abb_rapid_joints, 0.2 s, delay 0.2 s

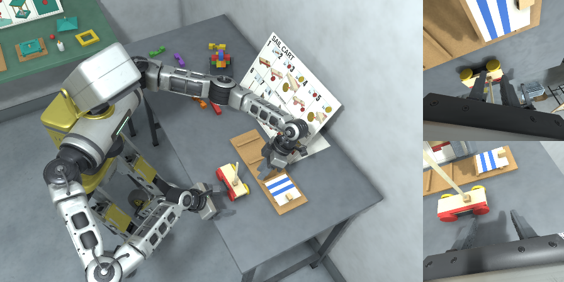R joints 80 43 -94 120 -132 48 46, 458 -30 66, 49 51 -71, 71 -70 -1, 66. L joints 84 12 -71 38 -81 105 42, 547 102 105, -32 -32 -89, 27 -93 24, 28. Torso joints 334. Base. Camera 614 -569 1186, -20 55 -81, 94 35 0
T_ROB_R: MoveAbsJ [79.8,43.1,-94.0,120.2,-132.3,48.5,45.8], vmax, fine, tool0;
T_ROB_R: g_MoveTo 66.0;
T_ROB_L: MoveAbsJ [84.4,12.4,-71.3,38.0,-81.2,105.2,42.1], vmax, fine, tool0;
T_ROB_L: g_MoveTo 28.2;
Set_torso [334.2];
Set_base [0.0,0.0,0.0];

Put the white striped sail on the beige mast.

T_ROB_L: MoveAbsJ [85.6,13.5,-72.9,42.1,-86.0,99.4,29.5], vmax, fine, tool0;
T_ROB_L: g_MoveTo 32.2;
Set_base [0.1,0.1,0.0];
